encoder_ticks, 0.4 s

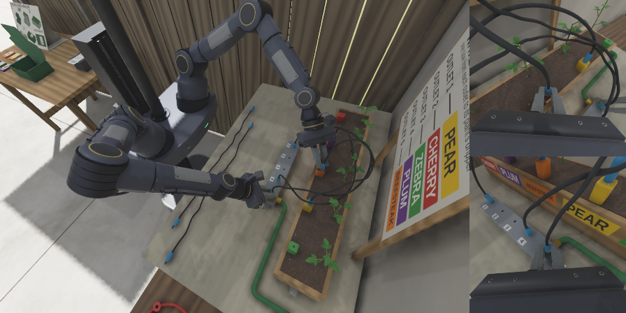R joints 27 52 27 104 26 0 -92, 567 -117 54, 50 50 -70, 71 -70 0, 13. L joints -3 56 10 73 6 20 -49, 693 15 145, 51 -50 -70, -70 -71 0, 13. Torso joints 527. Base. Camera 679 -437 769, -35 46 -81, 87 48 -10
2356,2639,2352,3234,2343,2047,1004,13,2012,2685,2158,2873,2117,2271,1489,13,527,0,0,2048

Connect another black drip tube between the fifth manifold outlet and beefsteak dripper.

2354,2639,2350,3234,2343,2046,1004,25,2010,2685,2155,2874,2116,2270,1491,25,527,0,0,2048
